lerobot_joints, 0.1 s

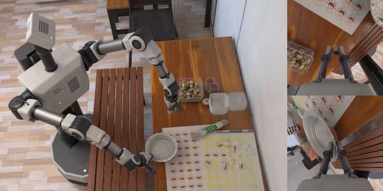R joints 99 -20 49 57 -50 -19, 670 101 66, -1 64 -77, 0 -77 -64, 11. L joints 129 21 95 -22 -34 -15, 568 384 124, 0 -2 -100, -29 -96 1, 20. Torso joints 629. Camera 1296 -398 1831, -45 36 -82, 72 69 -9
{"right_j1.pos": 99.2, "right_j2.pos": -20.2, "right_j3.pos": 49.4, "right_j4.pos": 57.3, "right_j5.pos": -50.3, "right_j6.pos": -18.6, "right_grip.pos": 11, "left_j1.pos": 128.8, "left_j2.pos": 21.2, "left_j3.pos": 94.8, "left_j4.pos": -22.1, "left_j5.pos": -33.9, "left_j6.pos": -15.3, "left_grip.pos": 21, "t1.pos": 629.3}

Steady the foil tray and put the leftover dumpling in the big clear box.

{"right_j1.pos": 99.2, "right_j2.pos": -20.2, "right_j3.pos": 49.4, "right_j4.pos": 57.3, "right_j5.pos": -50.3, "right_j6.pos": -18.6, "right_grip.pos": 10, "left_j1.pos": 130.3, "left_j2.pos": 29.6, "left_j3.pos": 94.1, "left_j4.pos": -32.6, "left_j5.pos": -36.5, "left_j6.pos": -14.4, "left_grip.pos": 21, "t1.pos": 629.3}
